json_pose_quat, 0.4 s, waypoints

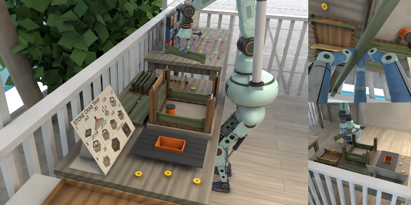R 364 127 373, 1 -5 -100, 35 94 -4, 5, tips 0 -16 146, 8 5 144, -3 5 145. Base. Camera 74 1900 951, 23 -85 -47, -96 -27 3
{"arm": {"position": [0.364, 0.127, 0.373], "rotation": [0.011, 0.178, 0.984, -0.025], "gripper": 0.005, "thumb": [0.000, -0.016, 0.146], "index": [0.008, 0.005, 0.144], "middle": [-0.003, 0.005, 0.145]}, "base": [0.000, 0.000, 0.000]}

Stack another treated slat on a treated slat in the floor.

{"arm": {"position": [0.301, 0.163, 0.321], "rotation": [0.003, 0.017, 0.999, -0.030], "gripper": 0.000, "thumb": [0.000, 0.001, 0.137], "index": [-0.005, -0.003, 0.135], "middle": [0.009, -0.010, 0.134]}}
